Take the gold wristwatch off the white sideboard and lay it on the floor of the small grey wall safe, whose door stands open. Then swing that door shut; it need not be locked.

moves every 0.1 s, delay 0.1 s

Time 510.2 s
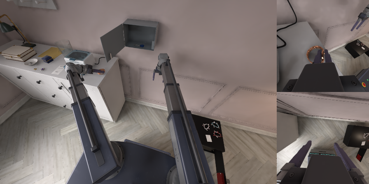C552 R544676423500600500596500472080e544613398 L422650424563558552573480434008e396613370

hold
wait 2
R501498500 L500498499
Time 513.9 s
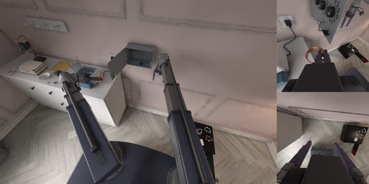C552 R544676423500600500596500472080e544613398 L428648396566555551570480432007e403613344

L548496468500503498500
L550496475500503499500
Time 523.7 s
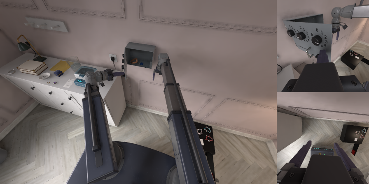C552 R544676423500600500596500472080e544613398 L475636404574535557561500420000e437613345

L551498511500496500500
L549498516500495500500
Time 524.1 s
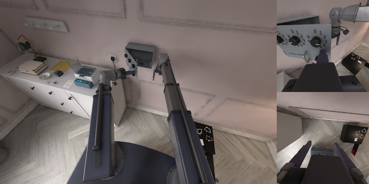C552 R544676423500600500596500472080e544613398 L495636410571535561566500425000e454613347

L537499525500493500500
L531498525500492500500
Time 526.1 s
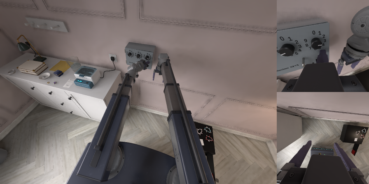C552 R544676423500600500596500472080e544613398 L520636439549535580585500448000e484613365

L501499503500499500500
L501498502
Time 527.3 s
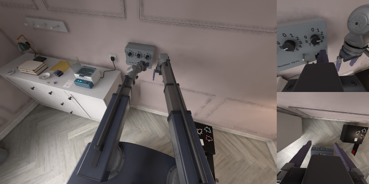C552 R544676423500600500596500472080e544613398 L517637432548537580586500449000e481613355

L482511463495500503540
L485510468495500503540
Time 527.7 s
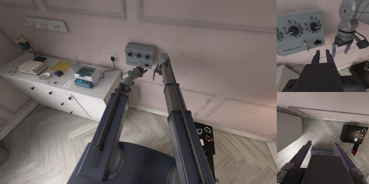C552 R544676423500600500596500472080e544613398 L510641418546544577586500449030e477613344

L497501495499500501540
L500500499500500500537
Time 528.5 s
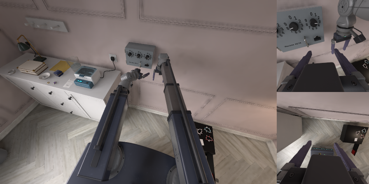C552 R544676423500600500596500472080e544613398 L509642416546545577586500449080e476613343

hold
hold
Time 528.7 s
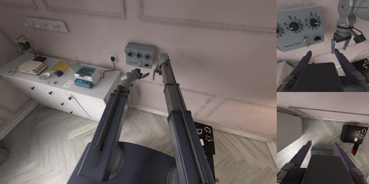C552 R544676423500600500596500472080e544613398 L509642416546545577586500449080e476613343

hold
hold
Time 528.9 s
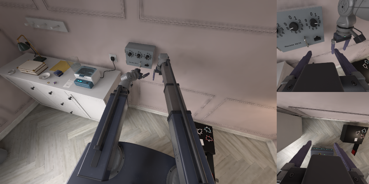C552 R544676423500600500596500472080e544613398 L509642416546545577586500449080e476613343

hold
hold
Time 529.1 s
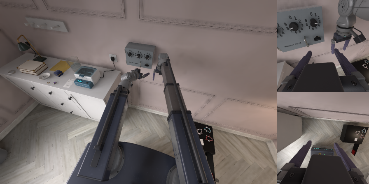C552 R544676423500600500596500472080e544613398 L509642416546545577586500449080e476613343

done
